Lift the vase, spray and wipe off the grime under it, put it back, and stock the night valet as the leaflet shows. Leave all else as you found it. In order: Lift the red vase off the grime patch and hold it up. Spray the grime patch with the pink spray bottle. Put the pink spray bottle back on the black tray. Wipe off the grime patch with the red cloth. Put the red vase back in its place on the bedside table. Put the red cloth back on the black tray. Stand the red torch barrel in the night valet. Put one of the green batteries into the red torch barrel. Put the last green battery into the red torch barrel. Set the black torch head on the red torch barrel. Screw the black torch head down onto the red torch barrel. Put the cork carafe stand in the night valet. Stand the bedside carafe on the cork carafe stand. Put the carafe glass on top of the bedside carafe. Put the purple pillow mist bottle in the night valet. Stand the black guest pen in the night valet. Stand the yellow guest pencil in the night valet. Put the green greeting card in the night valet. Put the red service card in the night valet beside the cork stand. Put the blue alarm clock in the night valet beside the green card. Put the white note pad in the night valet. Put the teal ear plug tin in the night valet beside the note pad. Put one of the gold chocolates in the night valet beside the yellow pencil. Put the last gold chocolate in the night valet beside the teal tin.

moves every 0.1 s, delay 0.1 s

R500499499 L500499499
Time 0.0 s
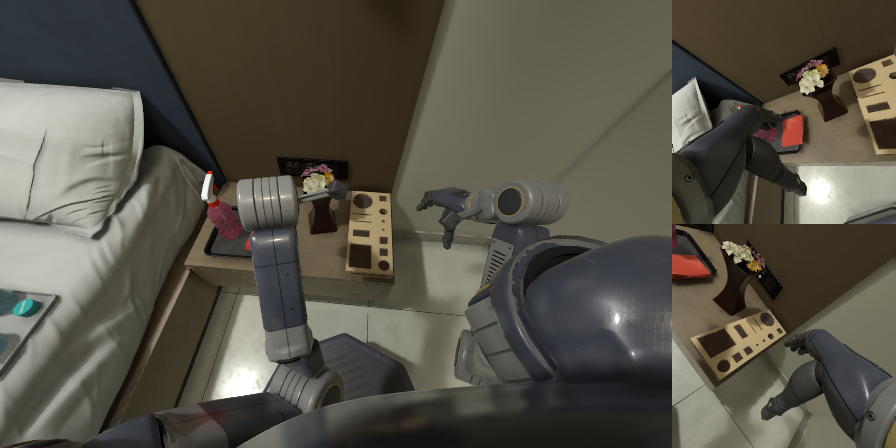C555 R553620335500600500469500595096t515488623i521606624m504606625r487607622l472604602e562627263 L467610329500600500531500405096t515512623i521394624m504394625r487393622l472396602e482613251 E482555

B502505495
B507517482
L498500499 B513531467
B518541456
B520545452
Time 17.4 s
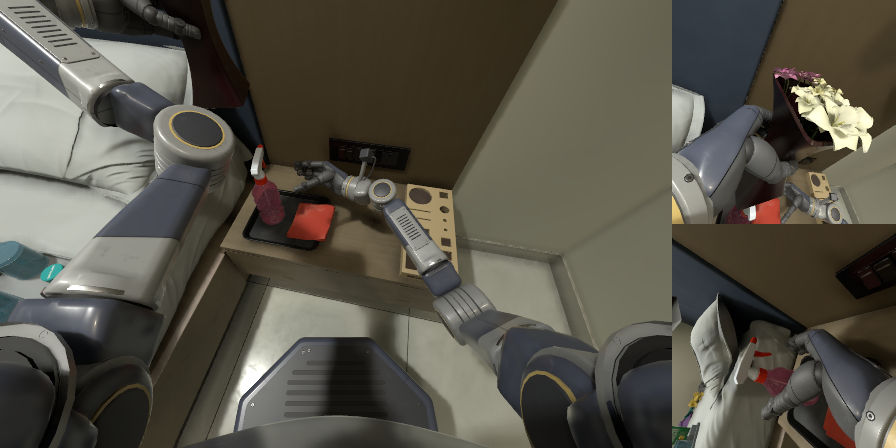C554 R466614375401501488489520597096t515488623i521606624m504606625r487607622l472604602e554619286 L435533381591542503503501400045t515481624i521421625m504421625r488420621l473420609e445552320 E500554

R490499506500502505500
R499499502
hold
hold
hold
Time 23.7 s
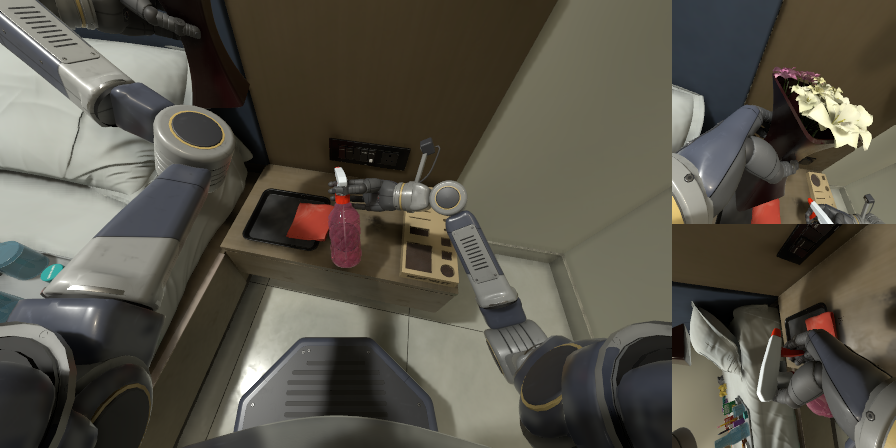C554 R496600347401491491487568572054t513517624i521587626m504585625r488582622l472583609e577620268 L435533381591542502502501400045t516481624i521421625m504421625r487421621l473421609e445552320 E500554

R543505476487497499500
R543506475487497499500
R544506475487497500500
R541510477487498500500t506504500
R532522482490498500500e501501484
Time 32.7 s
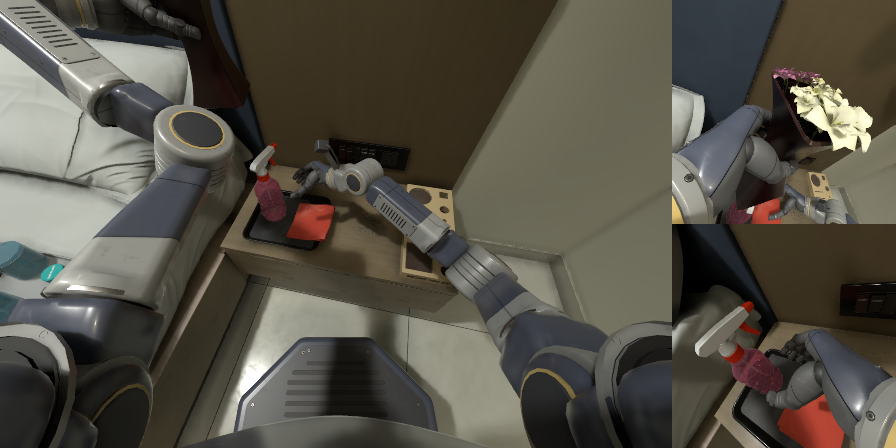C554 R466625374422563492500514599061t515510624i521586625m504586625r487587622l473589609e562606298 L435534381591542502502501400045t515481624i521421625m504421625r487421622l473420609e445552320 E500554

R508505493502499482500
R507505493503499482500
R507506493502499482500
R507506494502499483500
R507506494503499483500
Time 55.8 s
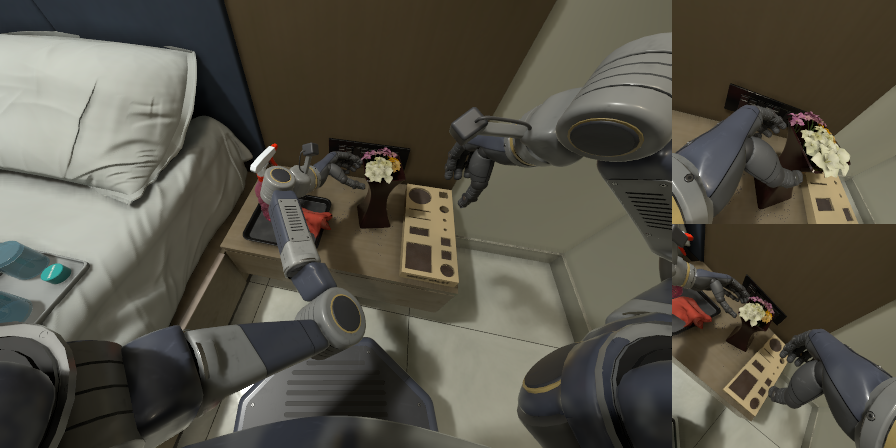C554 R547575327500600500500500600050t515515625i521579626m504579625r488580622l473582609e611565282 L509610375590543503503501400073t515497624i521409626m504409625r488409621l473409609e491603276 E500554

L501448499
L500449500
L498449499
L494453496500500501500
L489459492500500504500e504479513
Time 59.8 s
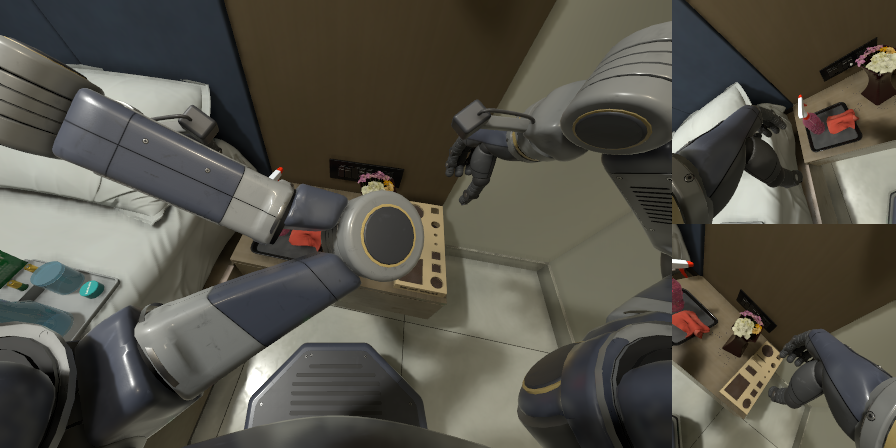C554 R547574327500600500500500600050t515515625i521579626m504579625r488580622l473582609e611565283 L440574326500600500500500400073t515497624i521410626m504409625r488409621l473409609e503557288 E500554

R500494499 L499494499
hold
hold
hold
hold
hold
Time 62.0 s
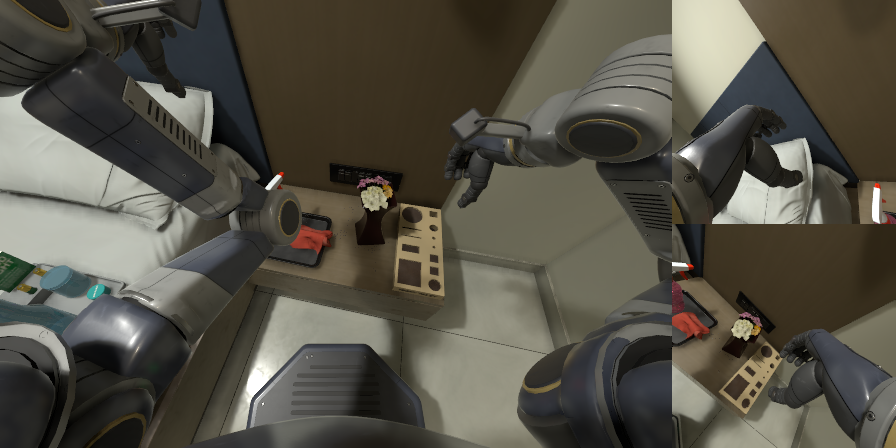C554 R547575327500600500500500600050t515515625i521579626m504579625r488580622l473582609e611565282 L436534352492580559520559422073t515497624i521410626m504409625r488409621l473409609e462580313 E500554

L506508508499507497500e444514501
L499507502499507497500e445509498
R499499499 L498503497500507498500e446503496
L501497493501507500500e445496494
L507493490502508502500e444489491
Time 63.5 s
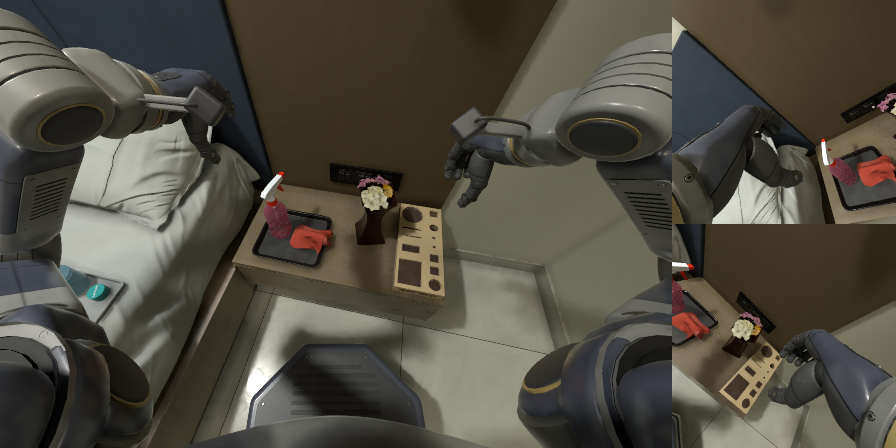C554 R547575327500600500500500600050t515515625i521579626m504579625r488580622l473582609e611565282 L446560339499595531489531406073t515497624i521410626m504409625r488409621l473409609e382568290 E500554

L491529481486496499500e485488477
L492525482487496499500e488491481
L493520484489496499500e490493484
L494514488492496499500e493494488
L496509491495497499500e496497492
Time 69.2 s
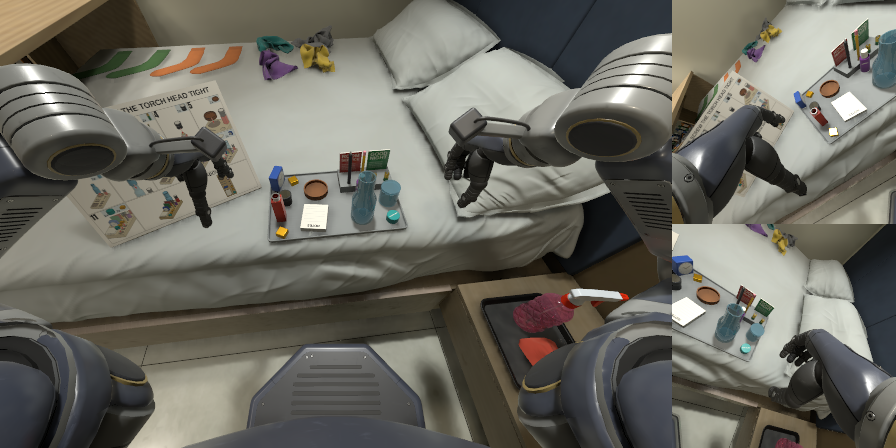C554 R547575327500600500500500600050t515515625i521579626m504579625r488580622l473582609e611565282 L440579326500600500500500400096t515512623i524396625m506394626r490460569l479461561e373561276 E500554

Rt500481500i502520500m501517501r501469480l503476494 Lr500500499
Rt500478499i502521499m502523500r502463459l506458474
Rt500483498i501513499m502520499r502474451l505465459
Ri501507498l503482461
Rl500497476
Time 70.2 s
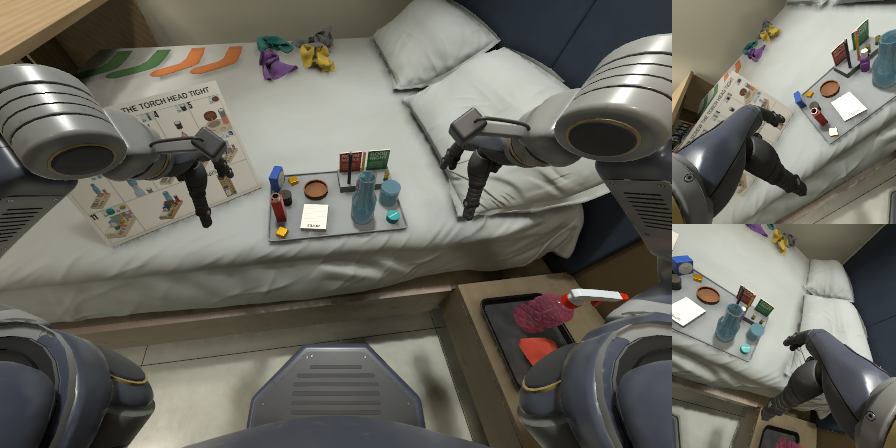C554 R547575327500600500500500600096t515487623i524606624m506606625r490540566l479538561e611565282 L440579326500600500500500400096t515512623i524396625m506394626r490460566l479461560e373561276 E500554

Rt500514502i500484502m500488500 L509516517503498500500t500484501i500512500m500512499
Ri500485501m500489500 L515527527505497500500t500485501i500510500m500511500
Rt500510500i500490500m500489500 L517530530506497500500t500490500m500512500
Ri500491500m500488500 L517530531506497500500t500488500i500507499m500512500
Ri500490500m500488500 L517530531506496500500t500486500i500511500m500512500e514512519
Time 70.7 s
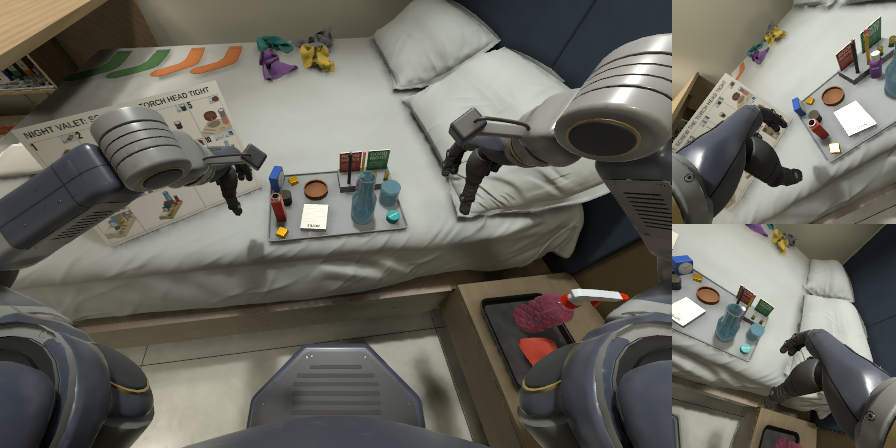C554 R547575327500600500500500600072t515503627i524587626m506592626r490540566l479539560e611565282 L446591338499600507504507400071t515495625i524408626m506408625r490460566l479461560e376566282 E500554

Rt500502498i500490500m500488500 L517530531506496500500t500488500i500511500m500512500e515511519
Rt500508500i500489500m500488500 L517530530507496500500t500497500i500511500m500511500
Rt500511500i500488500m500488500 L514526526506497500500t500498500i500505500m500505500
Rt500511500i500493500m500489500 L508515515t500498500i500505500m500504500
Rt500510500i500495500m500494500 L503505506502499500500t500493499i500503499m500503499l500500499
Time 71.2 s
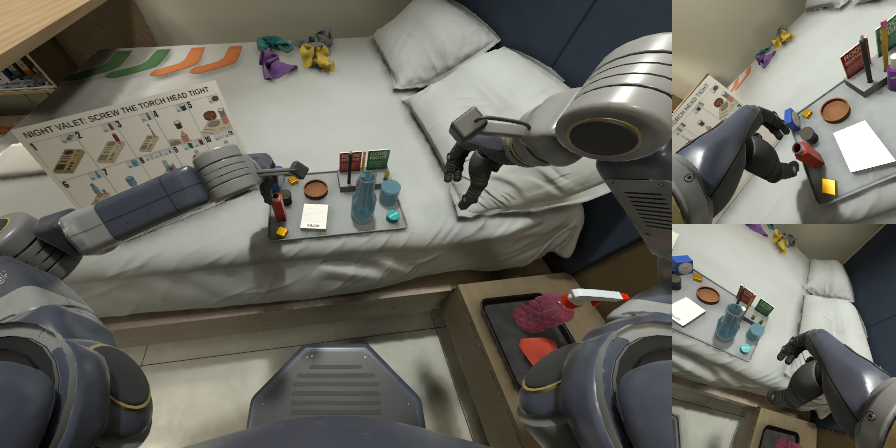C554 R547575327500600499500501600044t515512625i524570626m506573626r490540566l479539560e611565282 L455606354498599516511516402044t515483625i524423626m506424625r490460566l479461560e385573292 E500554

Rt500511500m500496500 Lt500499500i500502500m500502500
Rt500501499i500497499m500498499
Rt501514497i499492498m500492497r500500499l500500498 Lt500502500
Rt500505500i500500499m501500500r501500500l500500499
Rt500511498i499496499m500496499r500500499
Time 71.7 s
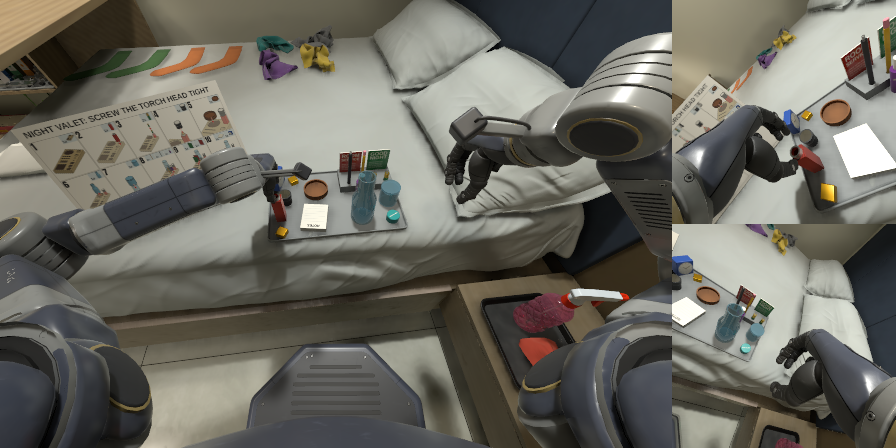C554 R547575327500600500500500600023t516525623i523563625m506564624r490540565l479539559e611565282 L455607356498598517511517402040t515481624i524425626m506426625r490460566l479461559e386574293 E500554

Rt499497501i500504501m500504501r500500501
Rt499498501l500500501
hold
L500503499
L501512499500501501500
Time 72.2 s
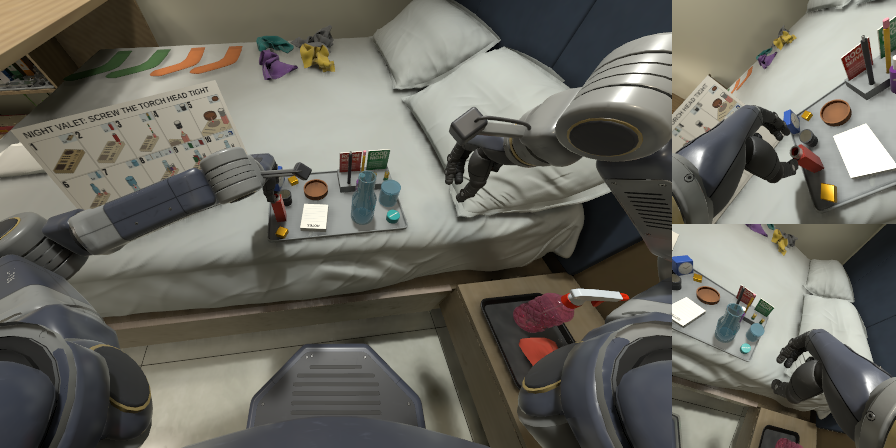C554 R547575327500600500500500600026t515526625i523567625m506567625r490540566l478539560e611565282 L455607356498598517511518402040t515481624i524425626m506426625r490460566l479461559e386574293 E500554

L501518500e499507497
L500519500500501500500e500507496
L499517499e500509495
L500517499e500508496
L500514499
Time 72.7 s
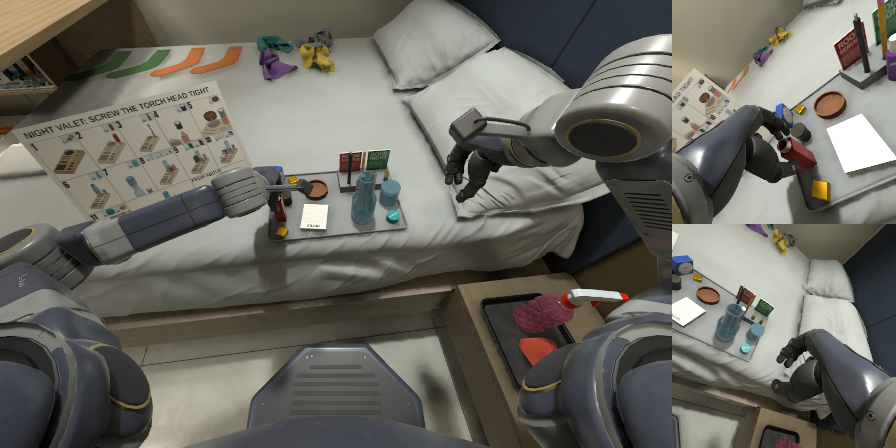C554 R547575327500600500500500600026t515526625i523567625m506567625r490540566l478539560e611565282 L455617356498598517510517402040t515481624i524425626m506426625r490460566l479461559e386578291 E500554

L500509499
hold
L500501499
Lt500498500i500503500m500503500
Lt500495500i500506500m500505500
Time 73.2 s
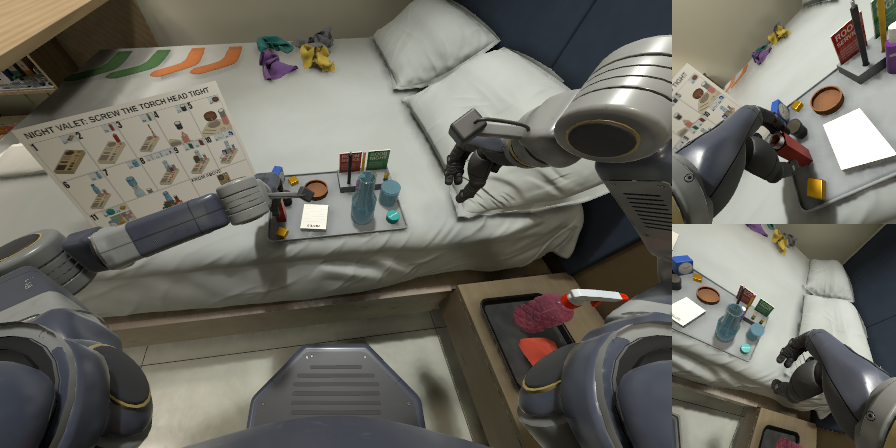C554 R547575327500600500500500600026t515526625i523567625m506567625r490540566l478539560e611565282 L455621355498598517510517402040t515481624i524425626m506426625r490460566l479461559e386580290 E500554

Lm500505500
Lt500496500i500506500m500505500
Lt500496500i500506500m500505500
Lt500496500i500506500m500505500
Lt500496500i500506500m500505500
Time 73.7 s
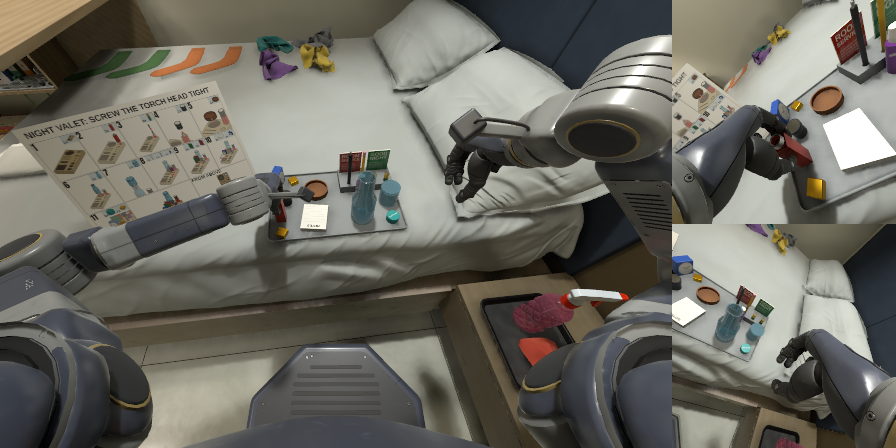C554 R547575327500600500500500600026t515526625i523567625m506567625r490540566l478539560e611565282 L455621355498598517510517402026t515475624i524434626m506434625r490460566l479461559e386581290 E500554

Lt500501500i500501500m500502500
Lt500493499i500504499m500503499
Lt501485496i499507497m500505497r500500497l500499498
Lt502478493i499510496m499508496l501500497
Lr500500497l501499497
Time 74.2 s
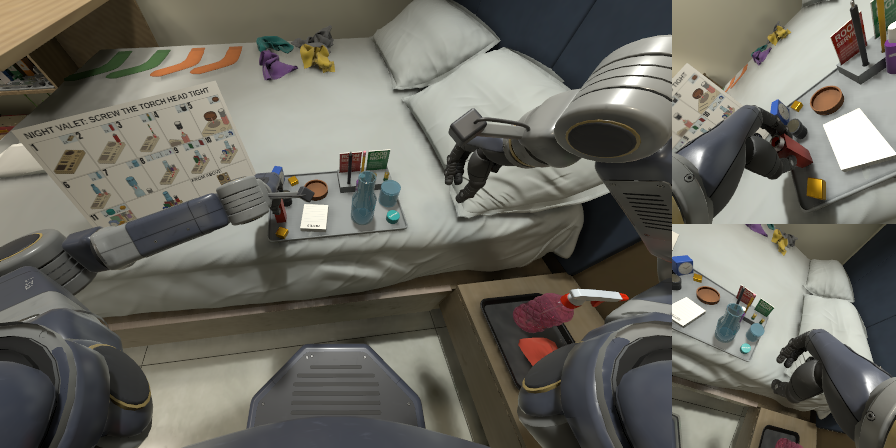C554 R547575327500600500500500600026t515526625i523567625m506567625r490540566l478539560e611565282 L455621355498598517510517402022t515473624i524437625m506436625r490460564l479460558e386580290 E500554

Li498511497m499509497r500500497l501499498
Lt502480494r500500497l500500498
Lr500500497l500500498
R499500500
R494508513500504500500e499487503 L500493500r500500497l500499498
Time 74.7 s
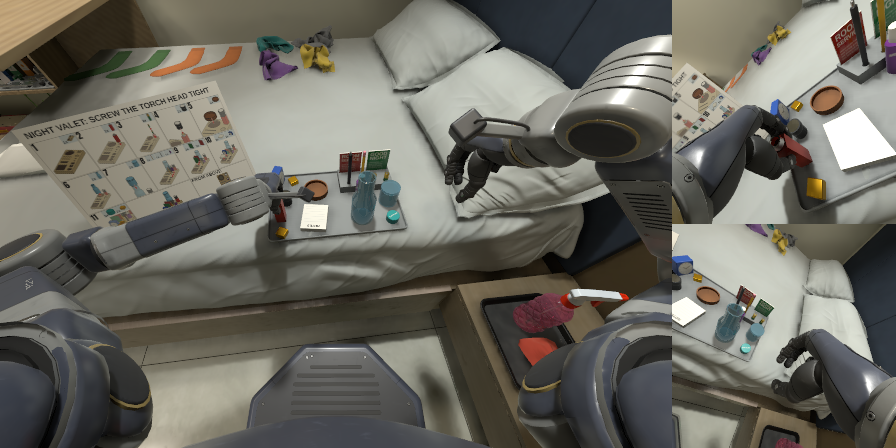C554 R547575327500600500500500600026t515526625i523567625m506567625r490540566l478539560e611565282 L455621355498598517510517402021t515473624i524437626m506436625r491460560l479460554e386581290 E500554

R487518530500509500500e497474509 L499485499
R484522539501511500500e489478519 L496475493500501500500
R483523541501511500500e482491527 L492466485500502500500r499499499l500499498
R483524541501512500500e478499530 L488464477500503500500
R483524540501512500500 L486467473500503500500
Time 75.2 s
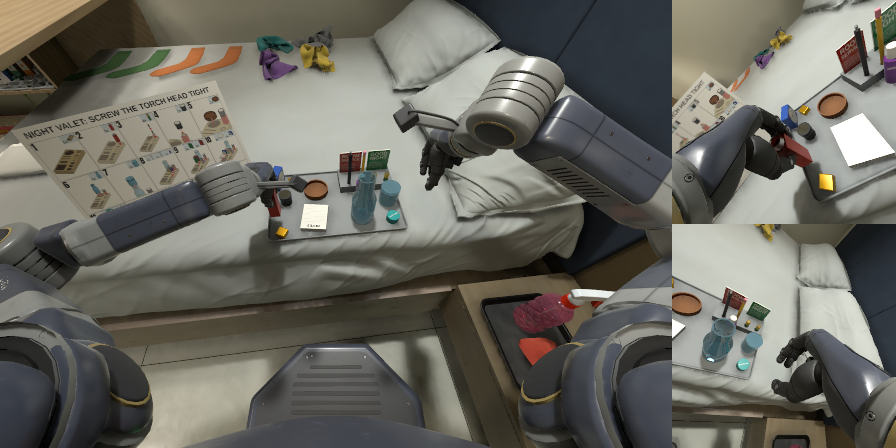C554 R540586345500600499517501599026t515526625i523567625m506567625r490540566l478539560e607557290 L453608351498598517508518402021t515473624i523437626m506436625r490460557l479459552e383575289 E500554

R482523540501511500500 L486468471500503500500r500499499
R482524541501511500500 L486468471499504500500
R483524541501512500500e468506526 L485468471499504500500e484484476
R483524540501512500500e466506524 L485468471500504500500r500498499e485484474
R483523540501512500500e464509522 L485468471500504500500
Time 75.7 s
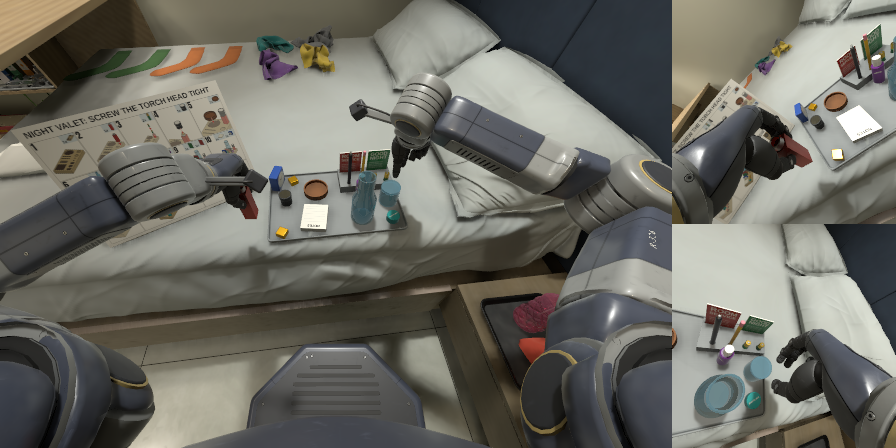C554 R530599367500600499538501592026t515526625i523567625m506567625r490540566l478539560e591560305 L445590335500598517501517402021t515473624i523437626m506436625r490459556l478458551e374568277 E500554

R483524540501511500500e461514520 L486469472500504500500
R485529535501510500500 L491479481
R488534528501508500500 L497492493499501500500
R494526516501505500500
R498513505 L501499500
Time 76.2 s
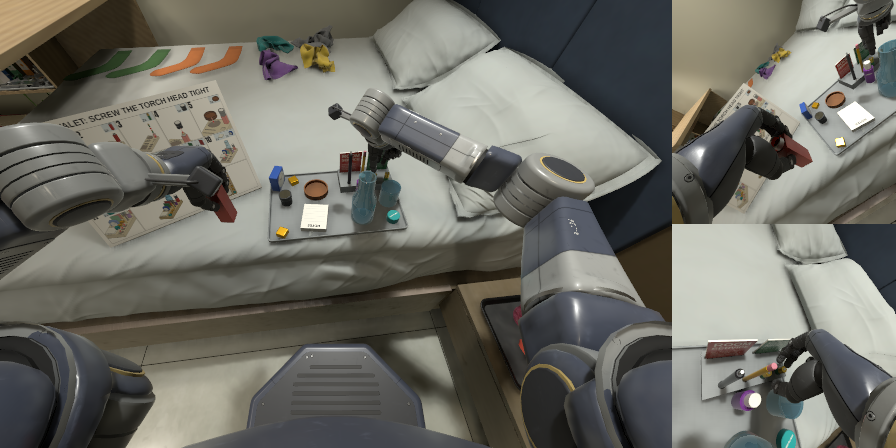C554 R523615386500600499554501584026t515526625i523567625m506567625r490540566l478539560e572567315 L440580326500599517496517402021t515473624i523437626m506436625r490457556l478458551e370563267 E500554

R500504500
hold
hold
hold
hold
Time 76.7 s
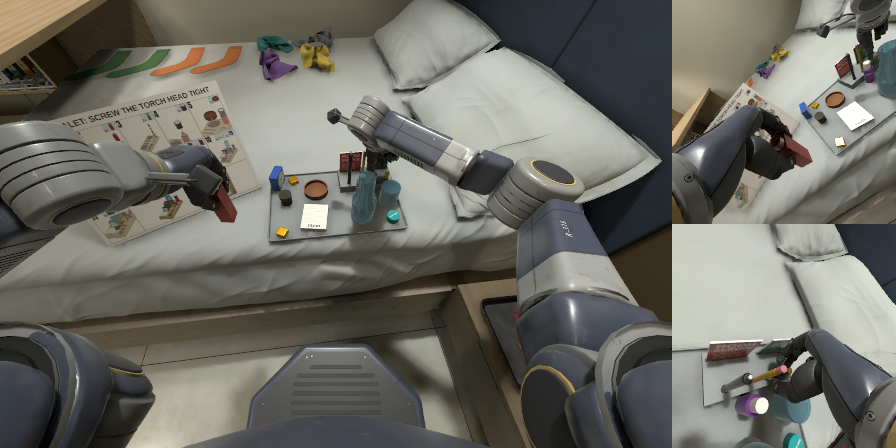C554 R522617387500600500555500584026t515526625i523567625m506567625r490540566l478539560e570569315 L440580326500599517496517402021t515473624i523437626m506436625r490457556l478458551e370563267 E500554

R501506499
R501513499
R501515499
R500513499
R500509499e500502499
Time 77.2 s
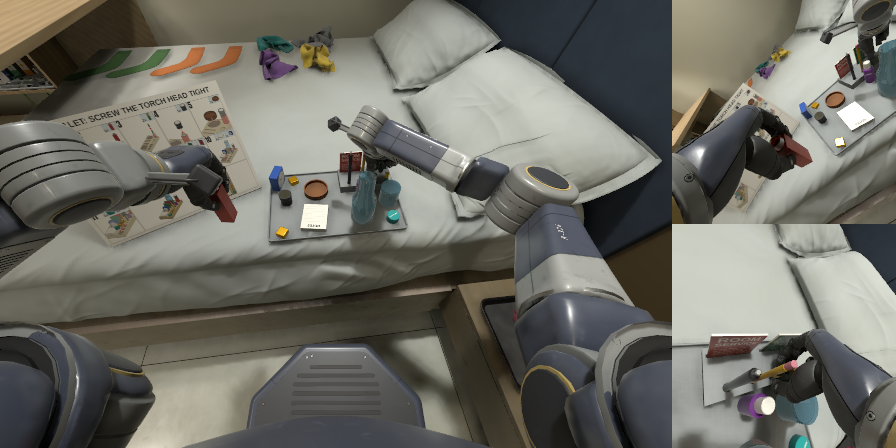C554 R523623387500600500555500584026t515526625i523567625m506567625r490540566l478539560e570571315 L440580326500599517496517402021t515473624i523437626m506436625r490457556l478458551e370563267 E500554

R500504499
hold
hold
Rt500507500i500495500m500496501
hold
Ri500495500m500496500
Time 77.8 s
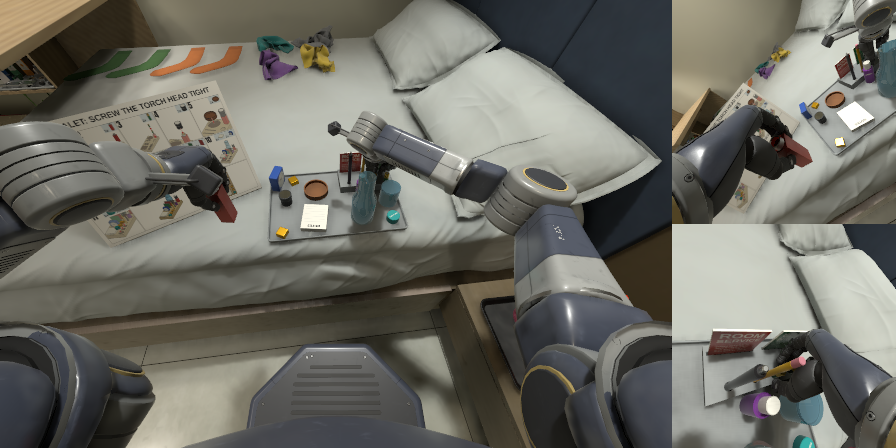C554 R522625387500600500555500584021t515529625i523565626m506566625r490540566l478539560e570572315 L440580326500599517496517402021t515473624i523437626m506436625r490457556l478458551e370563267 E500554

Rt500506500i500495500m500494500
Rt500505500i500495500m500494500
Rt500505500i500494500m500495500
Rt500501500i500494500m500494500
Rt501505498i500498499m500498499
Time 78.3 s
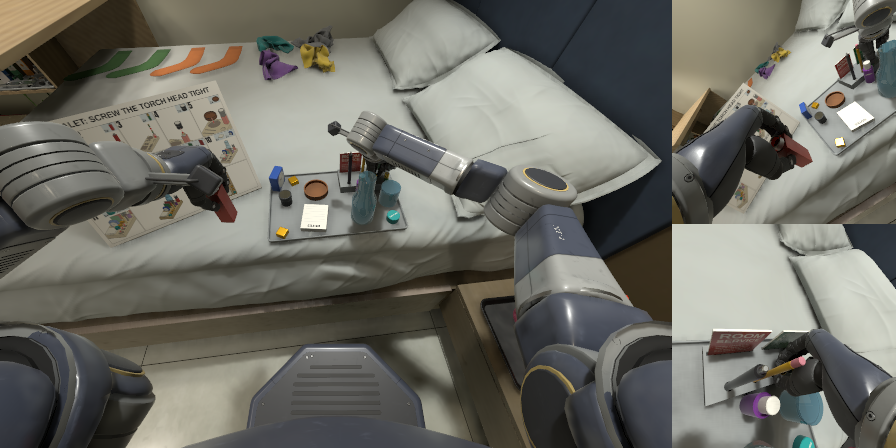C554 R522625387500600500555500584008t515535625i524558626m506559626r490540566l478539560e570572315 L440580326500599517496517402021t515473624i523437626m506436625r490457556l478458551e370563267 E500554

Rt501511496i499497498m500496497r500500498l501500498
Rt502517494i499496498m500495497r500500497
Ri499494498m500493497l501500497
Rt501514495i499493497r500500497
Rr500500497l501500497 Lt501480494m500509497
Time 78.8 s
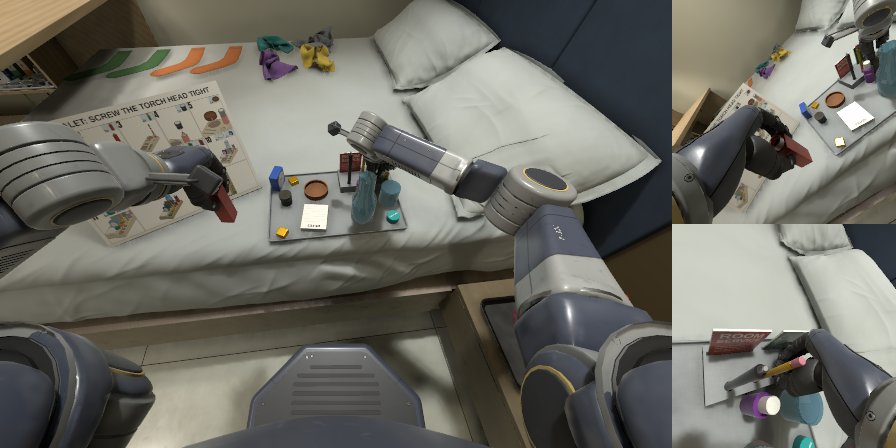C554 R522625387500600500555500584005t515537624i524557626m507558625r490540564l479539557e570572315 L440580326500599517496517402021t515473624i523437626m506436625r490457556l478458551e370563267 E500554

Rr500500497
Ri498494498r500500497l500500498
R501494500r500500497l500500498
R501483499
R501469498r500501498l500501498
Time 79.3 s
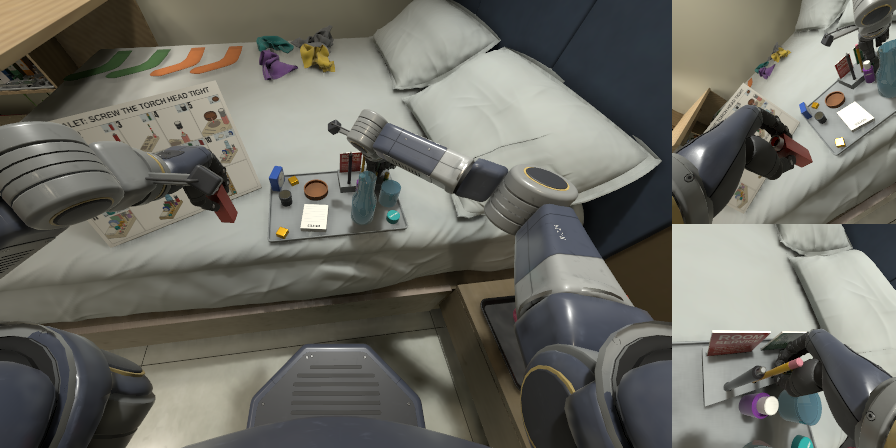C554 R523623387500600500555500584005t515537624i524558625m507558626r490540559l479539554e570572315 L440580326500599517496517402021t515473624i523437625m506436625r490457556l478458551e370563267 E500554

R502457495e504481502
R506457484500498500500e514480498
R513466469500496500500r500501499l500501499e528488490
R518475459500495500500e536493484
R519479456500494501500e535495482
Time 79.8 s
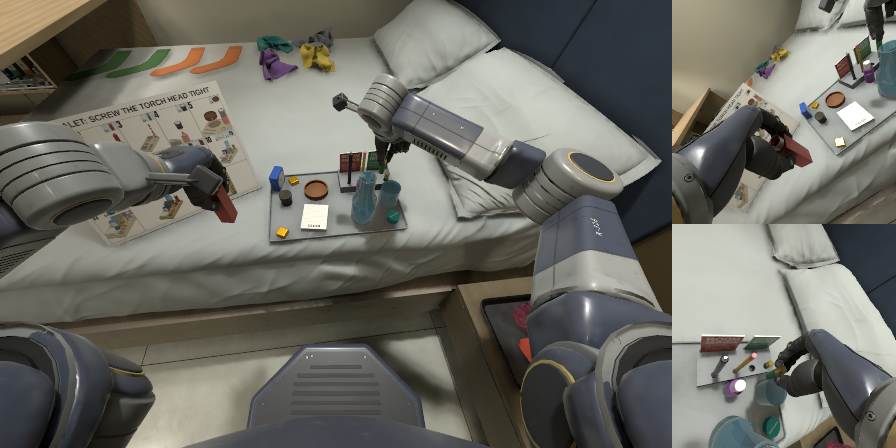C554 R526603377500600501551499586005t515537624i524558625m507558626r490541557l478541552e577564313 L440580326500599517496517402021t515473624i523437626m506436625r490457556l478458551e370563267 E500554

R519480455500494500500r499501499l500501499e534495480
R519480454499495500500
R519480454499495500500e531489477
R519480454499494500500r500501499e532472472 Le501500501
R519480454499494500500e531467468
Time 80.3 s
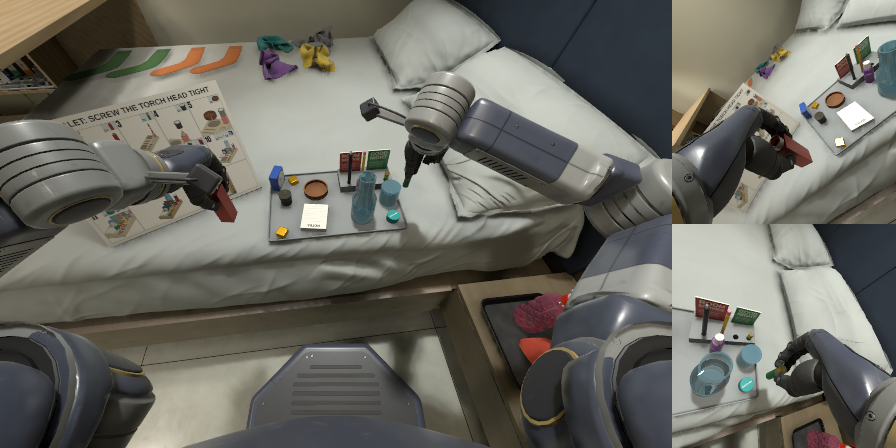C554 R537592353500600501542499591005t515537624i524558625m507558626r490542556l478542551e596559302 L440580326500599517496517402021t515473624i523437625m506436625r490457556l478458551e370563267 E500554

R519480454499494500500e529467463
R518480454499494500500e527476461
R518480454499495500500e523490463
R514485465499496500500e518499471
R507493483
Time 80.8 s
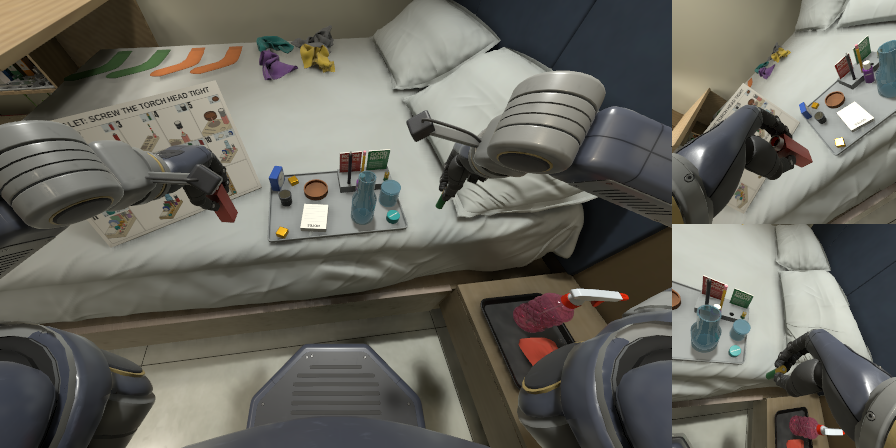C554 R547581328500600501532499595005t515537624i524558625m507558626r490543556l478542551e611545282 L440580326500599517496517402021t515473624i523437625m506436625r490457556l478458551e370563267 E500554

hold
hold
hold
Re500506503
Rt500513496m499492496e498518509
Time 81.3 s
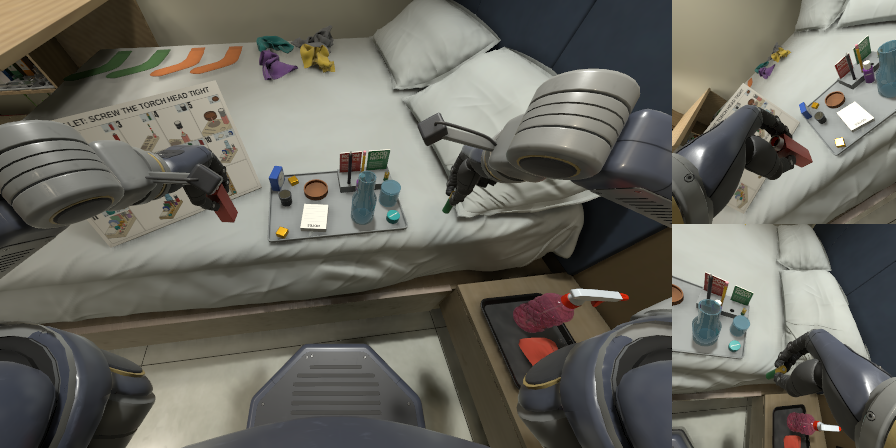C554 R548580326500600500531500595005t515537624i524558625m507558626r490543556l478542551e613545279 L440580326500599517496517402021t515473624i523437625m506436625r490457556l478458551e370563267 E500554

Re496522512
Re497517509
hold
hold
hold
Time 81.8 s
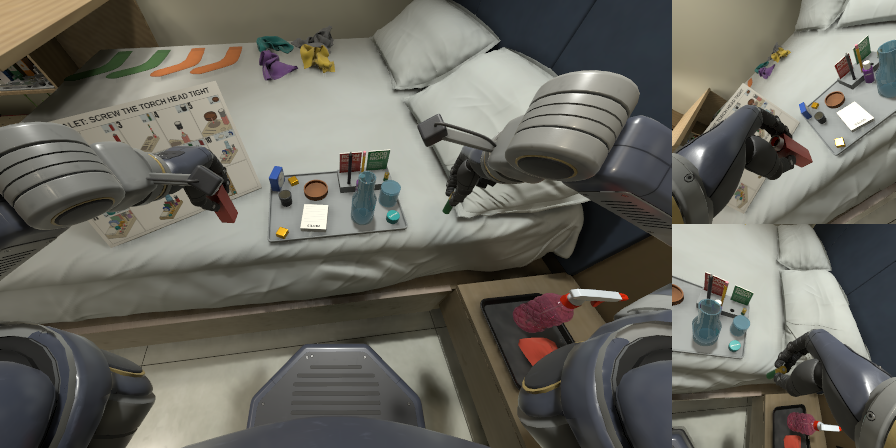C554 R548580326500600500531500595005t515537624i523557625m506558625r490543556l478542551e612554283 L440580326500599517496517402021t515473624i523437625m506436625r490457556l478458551e370564267 E500554

hold
B499499496
B495495487
Lt503480494m500509496 B490491474
B484486462
B480483451
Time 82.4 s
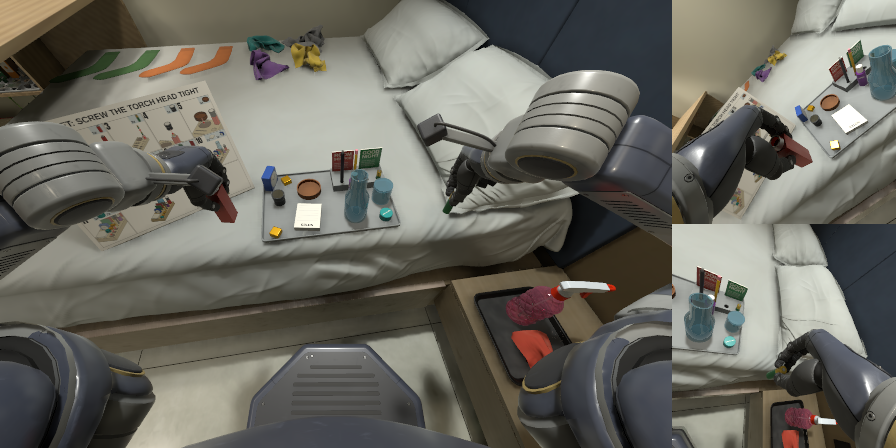C554 R548580326501600500531500595005t515537624i523557625m506558625r490543556l478542551e612553282 L440580326501599517496517401021t515473624i523437625m506436625r490457556l478458551e370564267 E500554

B477480442
B474478434
B471476429
B470475427
B470475427
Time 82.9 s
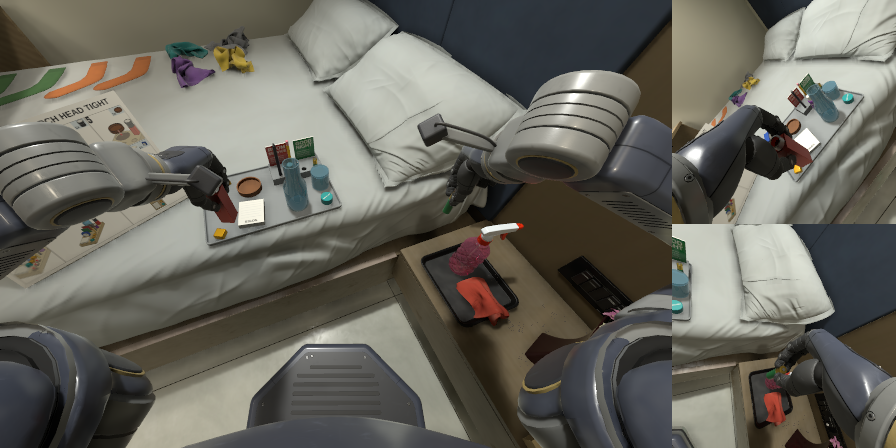C554 R548580326500600500531500595005t515537624i523557625m506558625r490543556l478542551e612553282 L440580326500599517496517401021t515473624i524437625m506437625r490457556l478458551e370563267 E500554

B471476429
B473478433
R499499499500500500500 B476480439
B479483447
R499499500 B483486458
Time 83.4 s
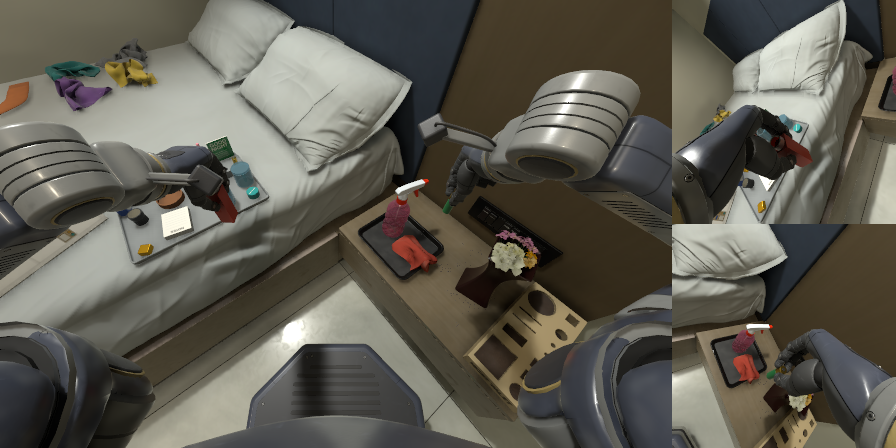C554 R547580326500600500531500595005t515537624i523557625m506558625r490543556l478542551e611554283 L440580326500599517496517402021t515473624i524437625m506437625r490457556l478458551e369563268 E500554

B488489470
B493493482
B498497492
B500496491
B498490480
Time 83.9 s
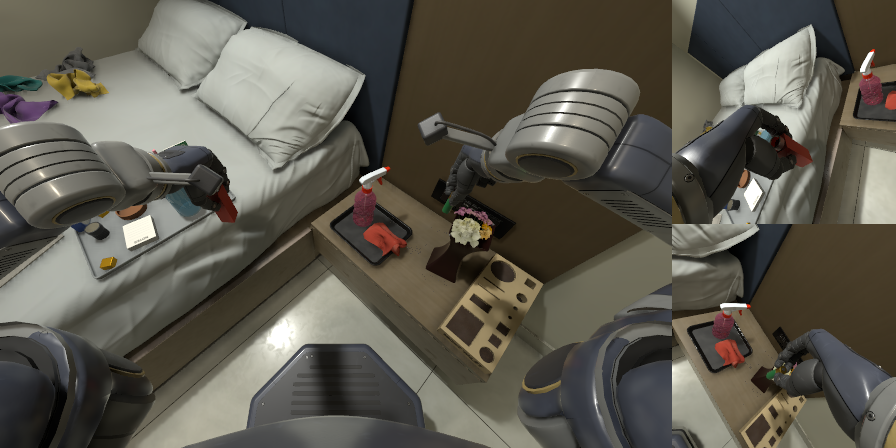C554 R547580326500600500531500595005t515537624i523557625m506558625r490543556l478542551e611554283 L440580326500599517496517402021t515473624i524437625m507437625r490457556l478458551e369563268 E500554

B496482466
B494475454
B493470444
B492467436
Rt499513496m500493497 B491464431
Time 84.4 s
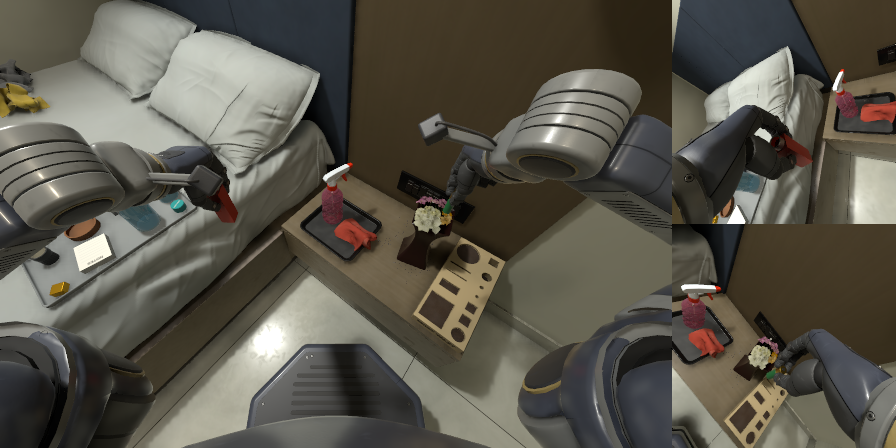C554 R548580326500600500531500595005t515537624i523557625m506558625r490543556l478542551e612554282 L440580326500599517496517402021t515473624i524437625m507437625r490457556l478458551e370563267 E500554

B490462428
B489462427
B490463428
B491465431
B492468437
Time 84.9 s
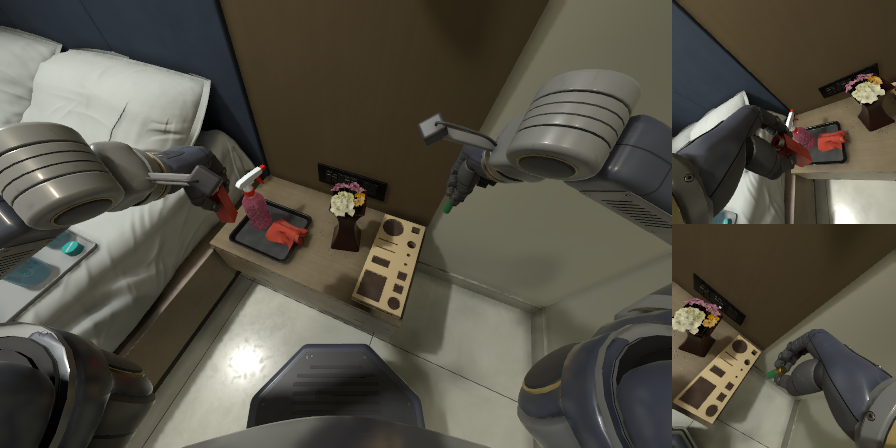C554 R547580326500600500531500595005t514537625i523557625m507558625r490543556l478542551e611554282 L440580326500599517496517402021t515473624i524437625m507437625r490457556l478458551e369563267 E500554

B493472446
B494477457
B496483468
B498490480
hold
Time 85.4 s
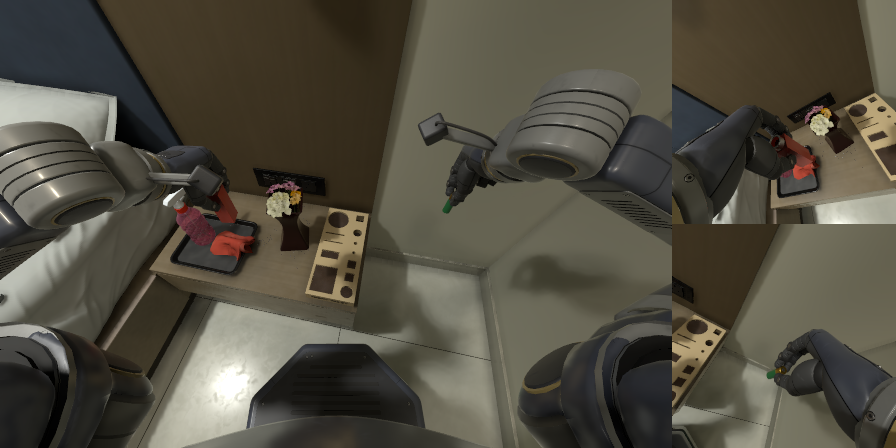C554 R547580326500600500531500595005t514537625i523557625m507558625r490543556l478542551e611554283 L440580326500599517496517402021t515473624i524437625m507437625r490457556l478458551e369563268 E500554

hold
hold
hold
hold
L516509512501501501500
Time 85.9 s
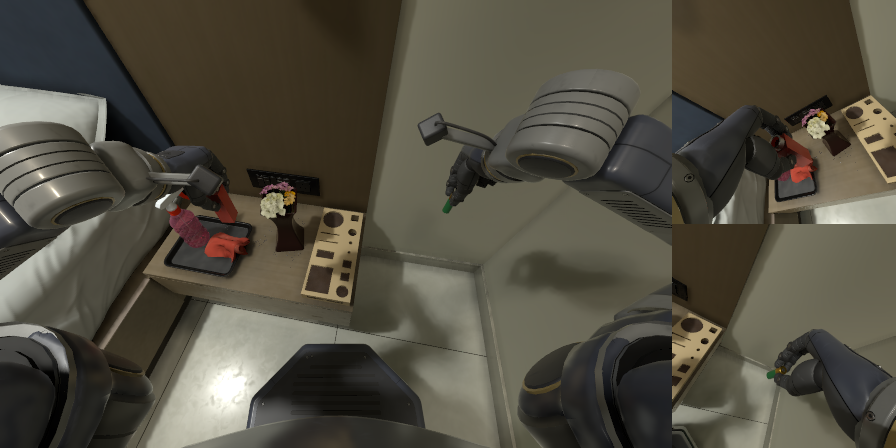C554 R548580326500600500531500595005t514537625i523557625m507558625r490543556l478542551e612554283 L440580326500599517496517402021t515473624i524437625m507437625r490457556l478458551e370563267 E500554

L531519525
Rt501514495i499494498 L538522529502502501500
L538522529502502502500
L537522528502502502500e528500542
L538522529502502501500e530501538
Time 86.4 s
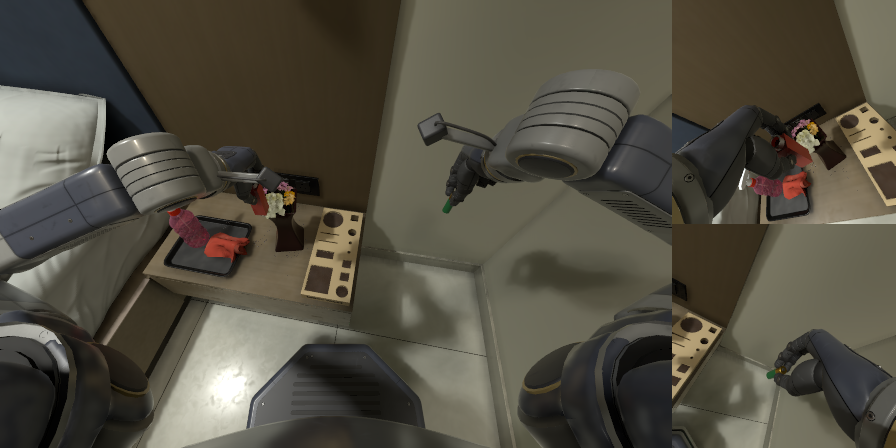C554 R547580326500600500531500595005t515537624i524557625m507558625r490543556l478542551e611553283 L455589338498598519493518402021t515473624i524437625m507437625r490457556l478458551e379563287 E500554

L538522529503502501500
L537522529503502501500
L537522529502501501500
L537522529502501501500e536507525
L537522529502502501500e537505522
